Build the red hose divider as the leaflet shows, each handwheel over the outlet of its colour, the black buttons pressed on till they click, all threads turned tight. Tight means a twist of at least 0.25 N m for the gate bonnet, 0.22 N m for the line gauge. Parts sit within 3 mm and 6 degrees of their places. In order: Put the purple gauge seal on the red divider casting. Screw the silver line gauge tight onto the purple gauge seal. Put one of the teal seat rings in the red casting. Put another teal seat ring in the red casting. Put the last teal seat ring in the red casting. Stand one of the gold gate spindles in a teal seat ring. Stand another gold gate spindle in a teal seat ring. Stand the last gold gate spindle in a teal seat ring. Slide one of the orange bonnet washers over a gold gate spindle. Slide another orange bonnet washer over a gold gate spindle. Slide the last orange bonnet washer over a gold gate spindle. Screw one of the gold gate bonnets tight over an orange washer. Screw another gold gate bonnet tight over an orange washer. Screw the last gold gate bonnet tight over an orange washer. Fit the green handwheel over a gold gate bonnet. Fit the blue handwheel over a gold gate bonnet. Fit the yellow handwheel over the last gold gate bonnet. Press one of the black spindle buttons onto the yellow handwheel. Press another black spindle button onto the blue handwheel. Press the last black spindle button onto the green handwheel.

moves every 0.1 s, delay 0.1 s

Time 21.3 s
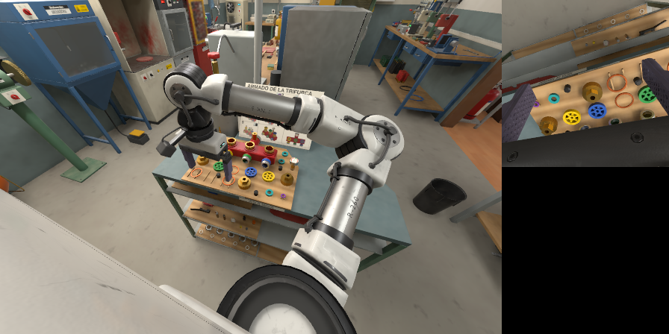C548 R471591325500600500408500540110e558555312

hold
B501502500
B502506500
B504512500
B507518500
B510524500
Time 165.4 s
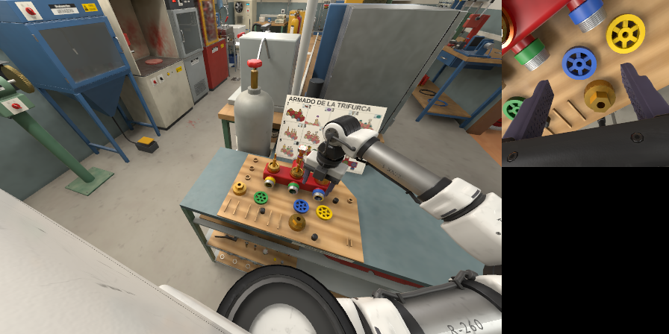C548 R554622331500600500587500451070e597571250

R480520474499453500500
R481520475499453501500
R482519476500455501500
R484516479500462501500
R488511485500473500500e501512494
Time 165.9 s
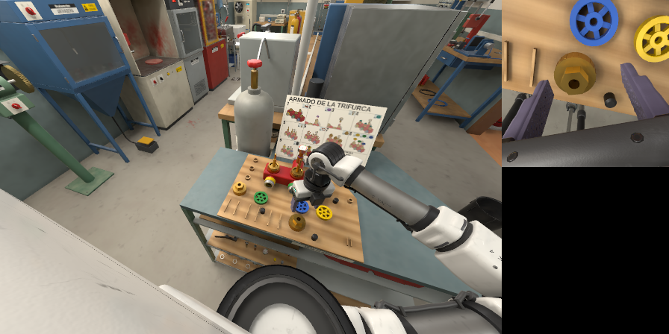C548 R544633318500600500595500531070e598578244

R493506491500484500500e500509497
R497503496e499503500
hold
hold
R501499501500500500500
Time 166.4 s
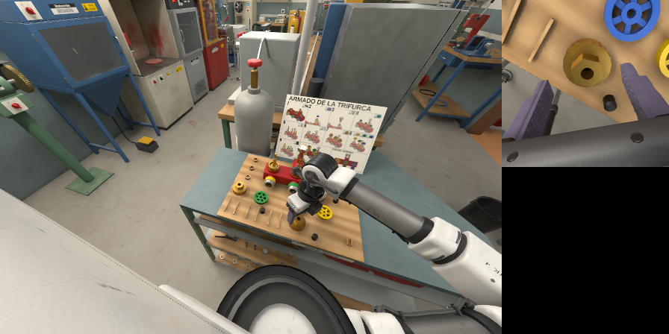C548 R542635315500600500587500549070e598579243

hold
hold
R500506500
R501512500
R501522501
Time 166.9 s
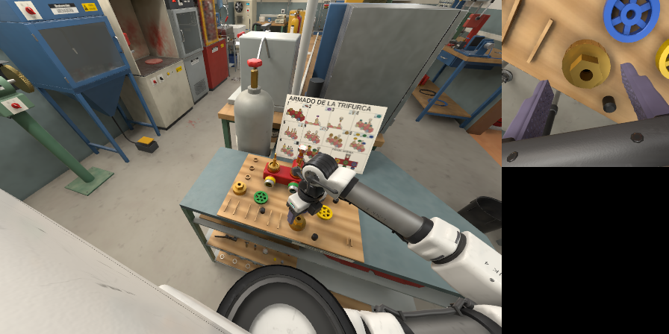C548 R542637315500600500587500549070e598580243

R500528501
R499525500
R500517499
R500508500
hold
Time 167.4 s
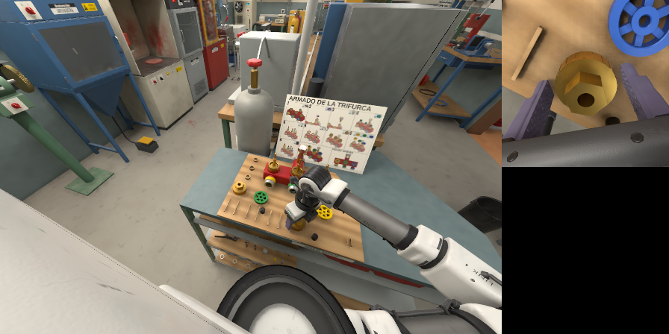C548 R542647315500600500587500549070e598585243

R500500500
R500500499500500500481
hold
R500501500
hold
hold
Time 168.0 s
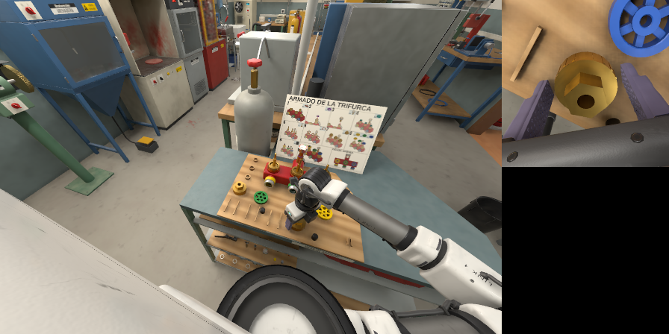C548 R542648315500600500587500549057e598585243

hold
hold
R500500500500500500493
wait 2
R500492500
R500483501500498500500
R501478506500489500500
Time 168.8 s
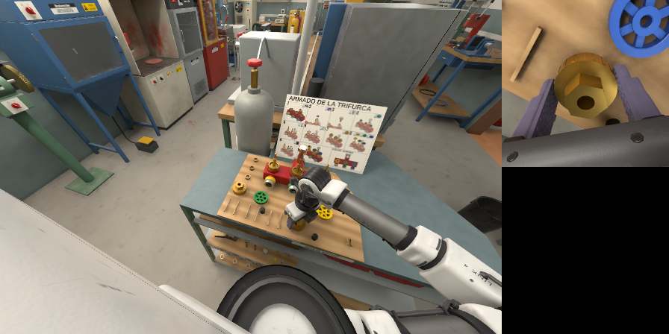C548 R542646315500600500587500549057e598584243

R502476513500478500500
R503475521500465500500
R503475526500456500500e498492523
R504475528500452500500
R504475528500452500500
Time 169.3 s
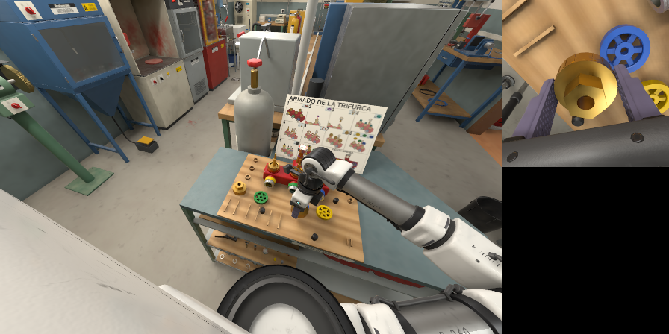C548 R543634324500600500548500588057e597579252

R504475528500451499500
R504475528500451499500
R504475528500451500500
R504474527500451500500
R504474527500451500500e493486521
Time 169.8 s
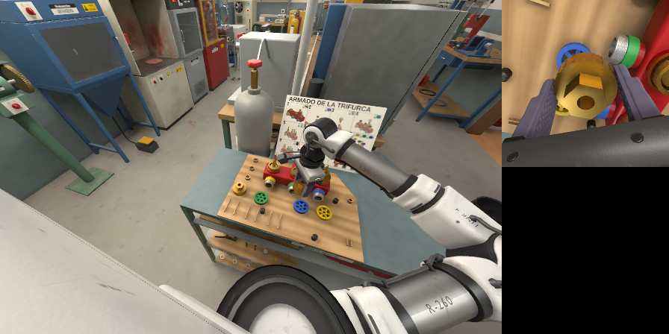C548 R545619340500600500455500589057e594574265

R504475528500451500500e491479521
R504479528500452500500
R503483528500452500500e490485521
R503489527500451500500e490486519
R504495527500452500500e491492518
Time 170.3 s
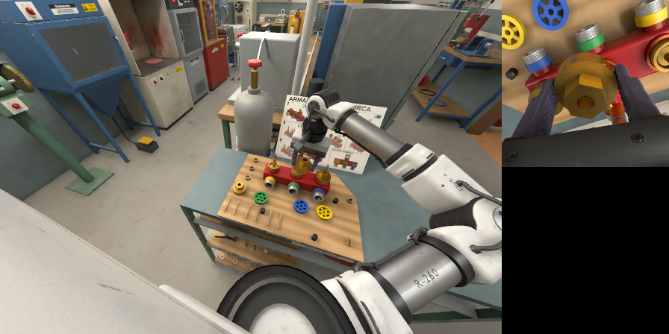C548 R547610353500600500405500531057e589565276

R504503524500458500500e493506518
R503508519500466500500e495511515
R501514511500479500500e498509507
R500515504e500507502
R500511500
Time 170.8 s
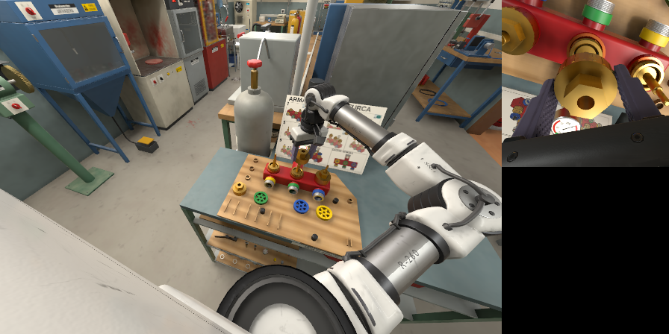C548 R548614363500600500404500473057e587569282

hold
hold
hold
hold
R500503499
R499508498
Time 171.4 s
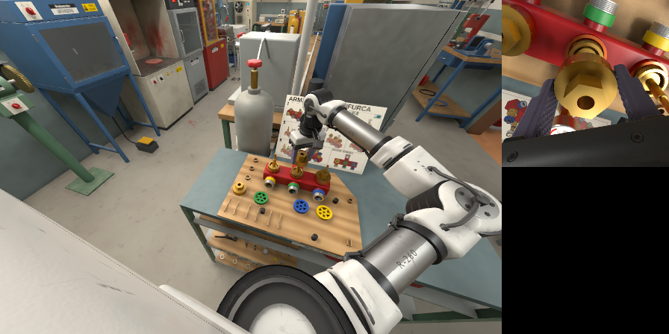C548 R548616363500600500404500473057e587570282

R499515498
R500520499
R500521500
R500519500
R500515500
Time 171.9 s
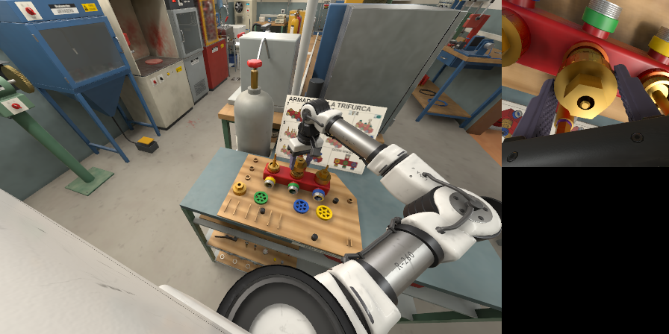C548 R548625362500600500404500473057e588574281

R500511500
R500509500
R500507499
R500504499
hold
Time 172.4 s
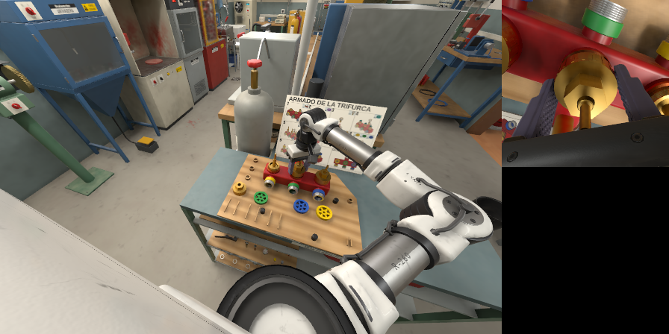C548 R548630362500600500404500473057e588577281

hold
R500500500500522500490
R500500500500545500500
R500500500500556499500
R500500500500557499500
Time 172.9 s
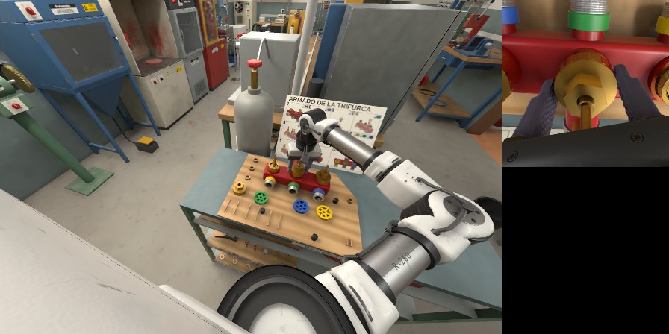C548 R548630362500600500403500523057e589576281

R500500500500557499500
R500500500500557499500
R500500500500557499500e500500500
R500500500500557499500
R500500500500557499500
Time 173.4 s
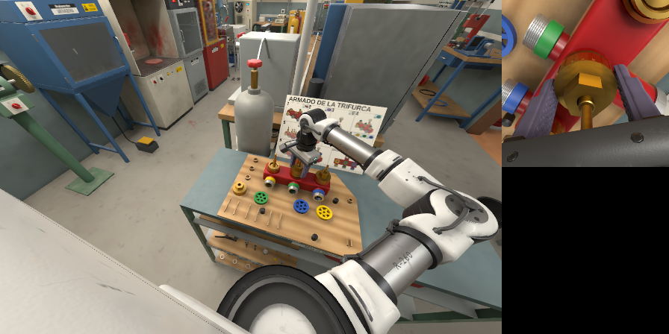C548 R548630363499600500470500595057e588575281

R500500500500557499500
R500500500500558499500
R501500500500558499500
R501500500500557500500
R501500500500557500500
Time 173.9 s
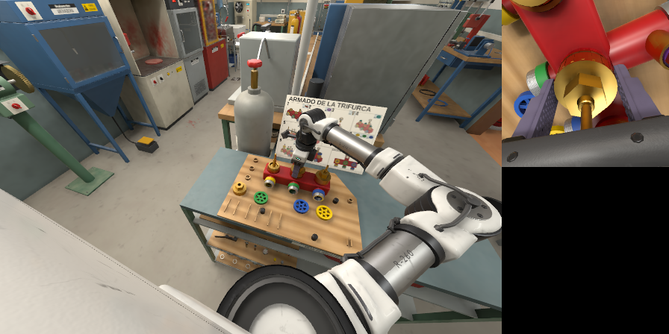C548 R548630363500600500566500575057e588572281

R501500500500557500500
R501500500500557500500
R501500500500557500500
R501500499500557499500
R501500499500557499500
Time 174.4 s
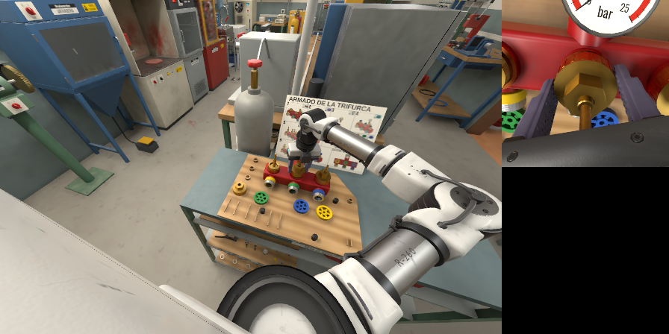C548 R548630363500600500598500482057e588569281

R501500499500557499500e499496501
R501500499500557499500
R501500499500557499500
R501500499500557499500
R500500499500557500500
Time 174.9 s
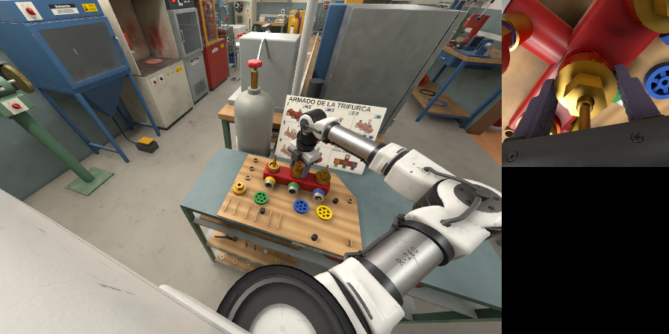C548 R548631363500600501536501407057e588566281

R500500499500557500500
R500500499500557500500
R500500499500557500500
R500500499500554500510
R500500499500535500508
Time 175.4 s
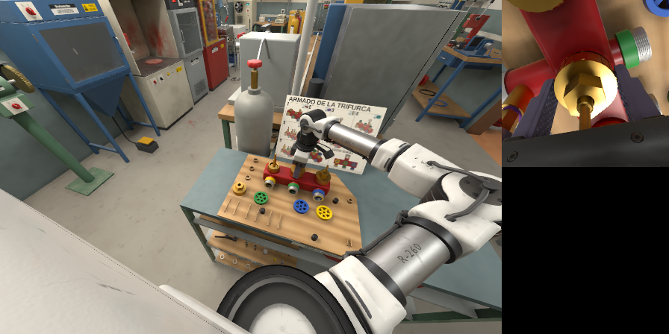C548 R548631363500600500440500420057e586561281

hold
hold
R500500500500496500500
R500500501500477500500
R499500501500456500500
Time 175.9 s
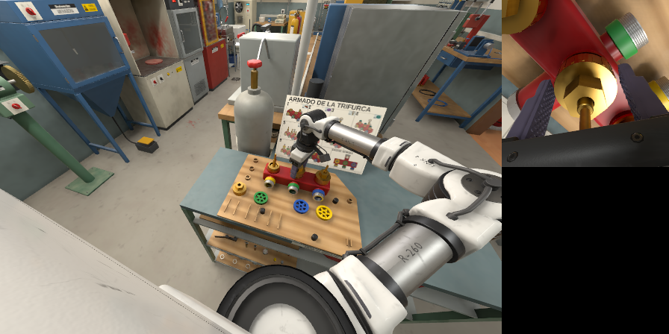C548 R548631362500600500440500420065e586561281

R499500501500445500500e502512501
R499500501500443500500
R500500500499442500500
R500499500500442500500
R500500500500443500500
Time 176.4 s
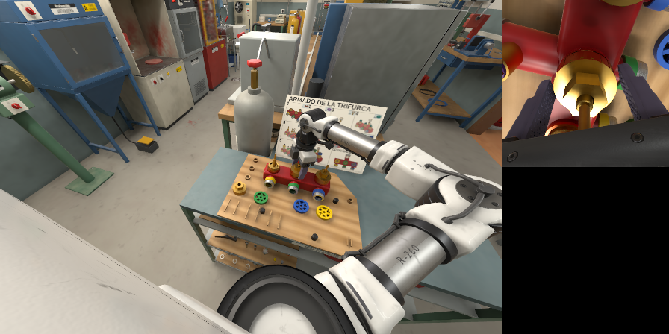C548 R548630363500600500537500407065e587566281

R500501500500443500500
R500500500500442500500
R500500500500442500500
R500500500499443500500
R500500500499443500500e501510501
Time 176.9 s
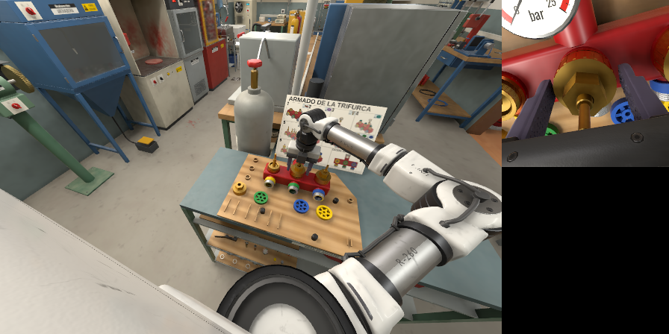C548 R548630363500600500599500484065e588569281

R500500500500443501500
R500500500500443501500
R500500500500442500500
R500500500500442500500
R500500500500443500500
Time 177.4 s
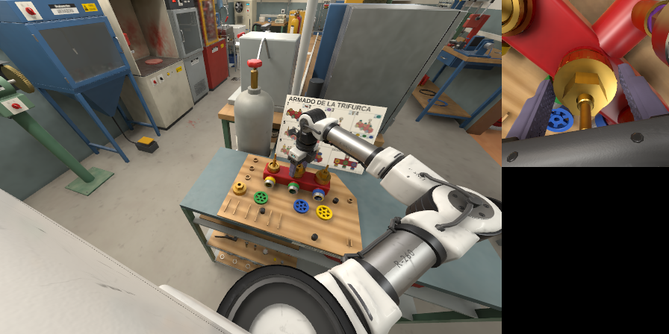C548 R548630363500600500564500577065e588572281

R500500500499443500500
R500500500499442500500
R500500500500442501500
R500500500500443501500
R500500500500443500500
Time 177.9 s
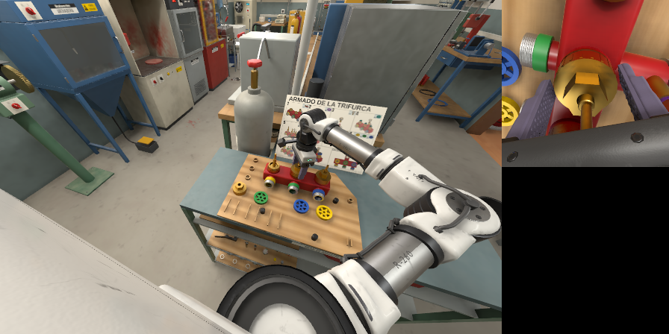C548 R548630363500600500467500594065e588574281

R500500501500443500500
R500500500500442500500e500506501
R500500500499442500500
R500501500499443500500
R500500500500443500500
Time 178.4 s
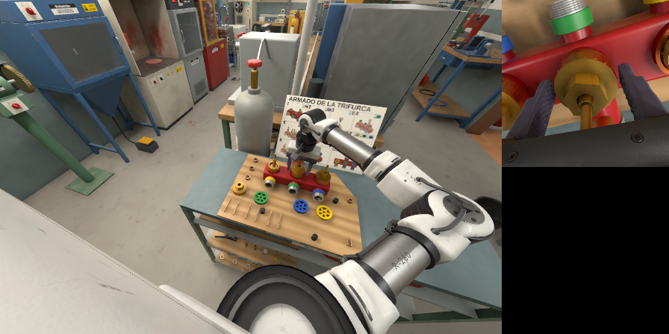C548 R548631363500600500402500519065e588576281

R500500500500446500500
R500500500500465500500
hold
R500500500500498500500
R500500500500500500483
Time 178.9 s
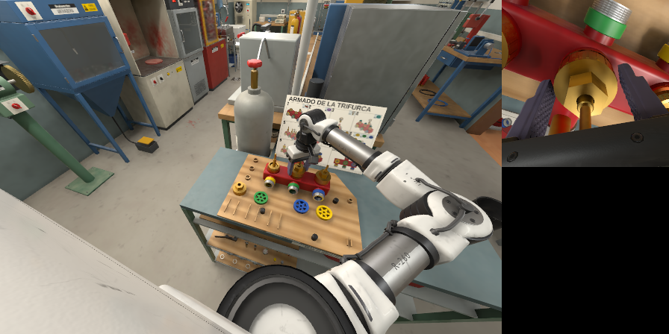C548 R548631363500600500405500468065e588577281

hold
hold
hold
hold
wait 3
R500500500500523500500
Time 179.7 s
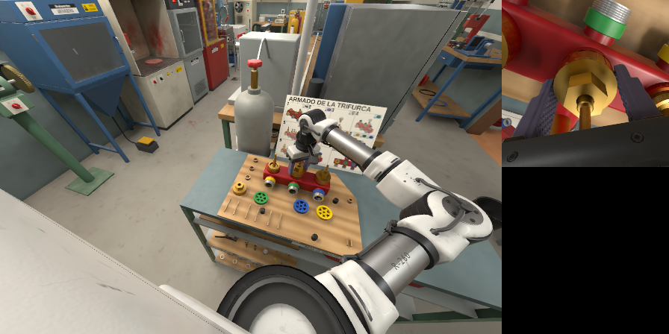C548 R548631363500600500405500468057e588577281

R500500500500546500500
R500500500500557500500e500500500
R500500500500557500500
R500500500500558500500
R500500500500558499500
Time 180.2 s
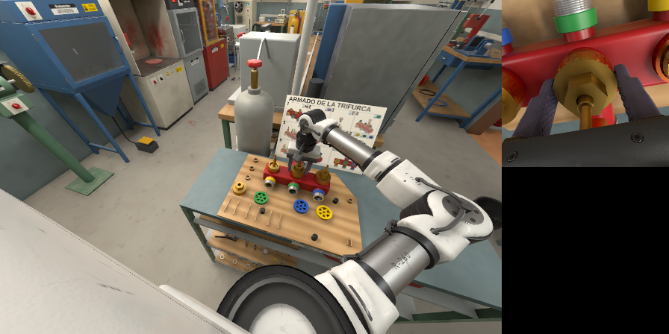C548 R548631363500600500413500549057e588576281

R500500500500557499500
R500500500500557499500
R500500500500558499500
R500500500500558499500
R500500500500557499500e500499500
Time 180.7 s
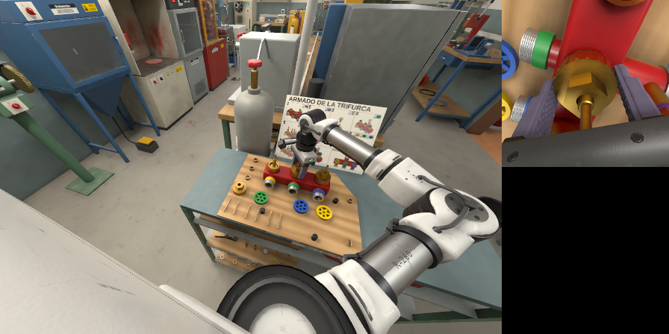C548 R548631363500600500498500600057e588573281

R500500500500557499500
R500500500500558500500
R500500500500558500500
R500500500500557499500
R500500500500557499500
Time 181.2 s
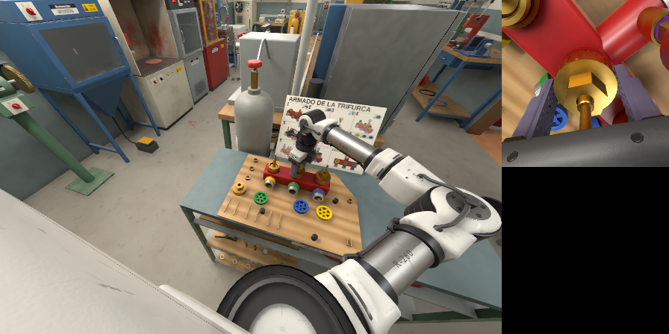C548 R548631363500600500585500553057e588572281

R500500500500558499500
R500500500500558499500
R500500500500557499500
R500500500500557499500
R500500500500558499500
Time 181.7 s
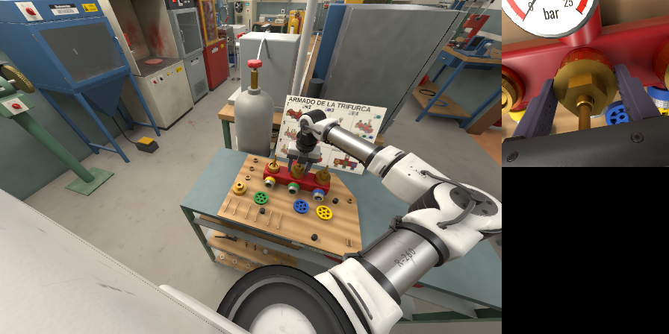C548 R548631363499600500584501445057e588569281

R501500500500558499500
R501500500500557499500e499495500
R500500500499557499500
R500500500499558499500
R500500500499558499500
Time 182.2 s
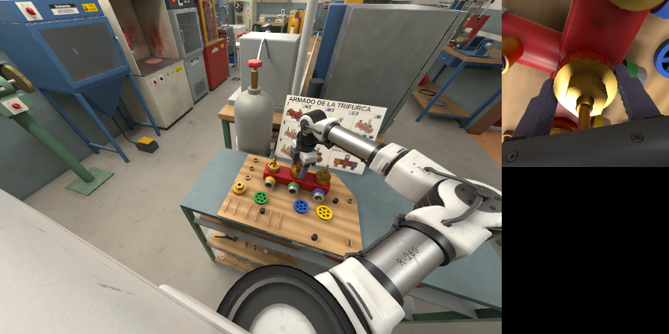C548 R548631363499600501506501400057e587565281

R501500500499558499500
R501500500499554500510
R501500500499534500508
R500500500499513500500
hold
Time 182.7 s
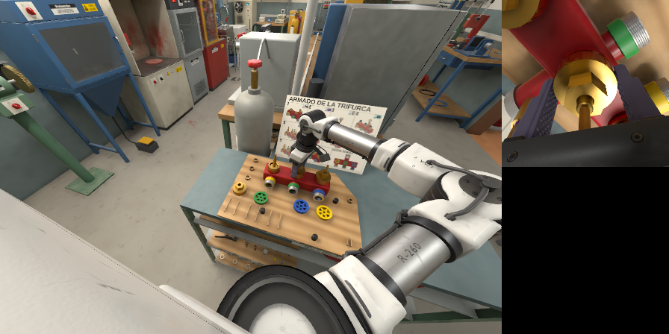C548 R548631363500600500431500428064e586561281

R500499500500496500500
R500499500500477500500
R500500500500456500500
R500501500500445500500e503511499
R500501499499443500500
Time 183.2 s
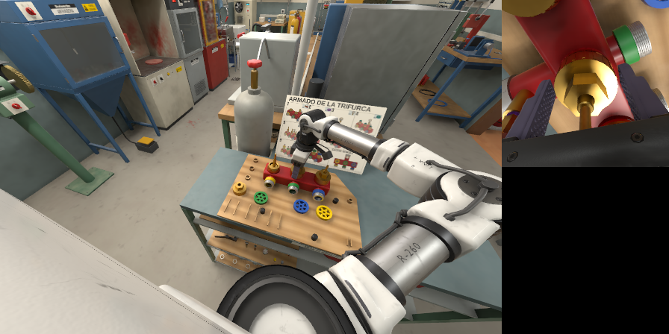C548 R548631363500600500476500403065e587564281

R500500500499443500500
R500500500500442500500
R500500500500442501500
R500500500500443501500
R500500500500443500500
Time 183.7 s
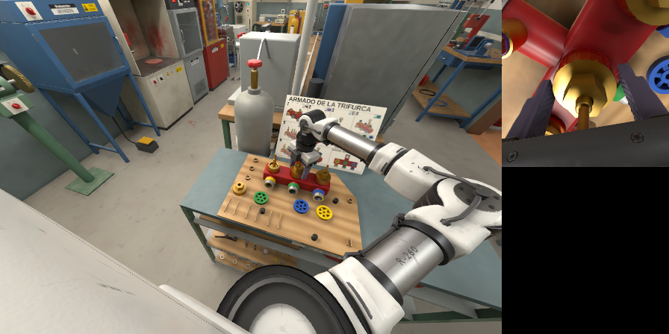C548 R548631363500600500563500423065e588568281

R499500500500442500500e501509501
R500500500500442500500
R500500500500443500500
R500500500500443500500
R500500500499443500500
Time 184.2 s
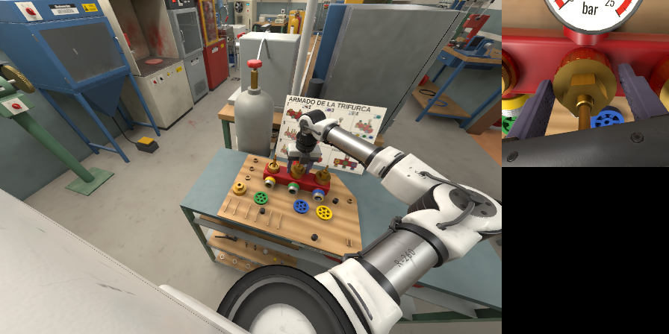C548 R548631363500600500599500515065e588571281

R500500500499442500500
R500500500500442501500
R500500500500443501500e501507499
R500500500500443500500
R500500500500443500500
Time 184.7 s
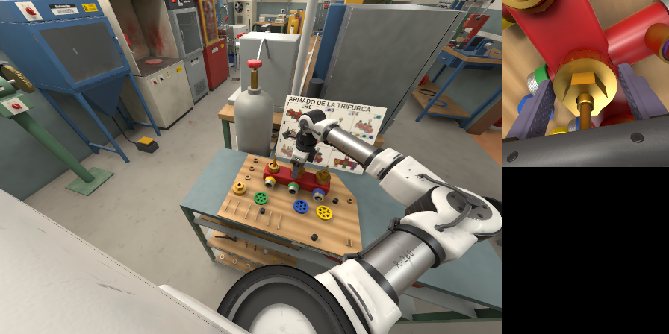C548 R548631363500600500538500593065e588573281

R500500500500442500500
R500500500500442500500
R500500500499443500500
R500500500499443500500
R500500500500443500500
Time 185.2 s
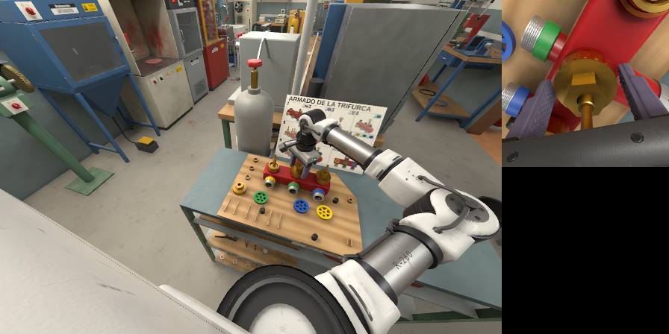C548 R548631363500600500440500580065e588575281

R500500500500442501500e501506499
R500500500499442501500
R500500500499443500500
R500500500500447500500
R499500500500465500500
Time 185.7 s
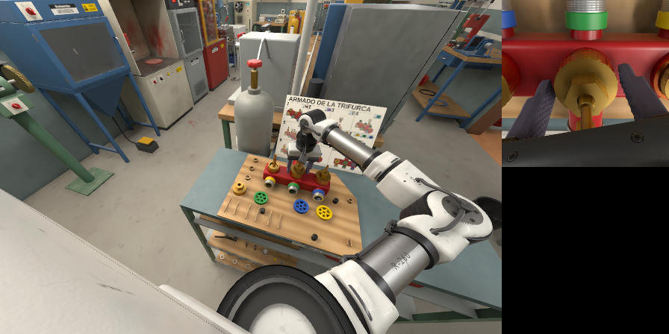C548 R548631363500600500402500480065e588577281

hold
hold
R500500500500500500483
hold
hold
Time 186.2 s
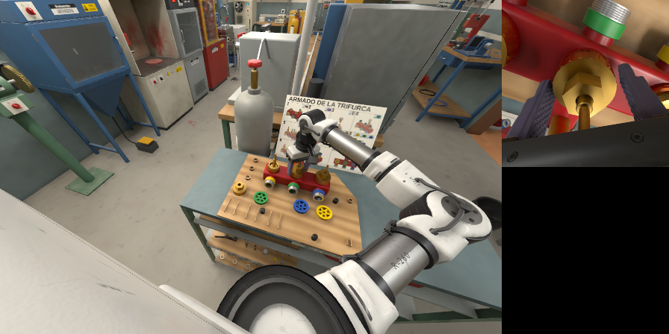C548 R548631363500600500405500468058e588577281

hold
R500500500
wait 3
R500500500500523500500
R500500500501546500500
R500500500501557500500e500500500
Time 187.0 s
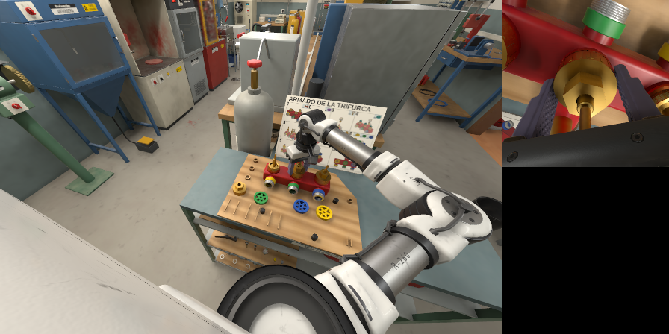C548 R548631363500600500401500489057e588576281

R500500500500557500500
R500500500500558500500
R500500500500558499500
R500500500500558499500
R500500500500557499500
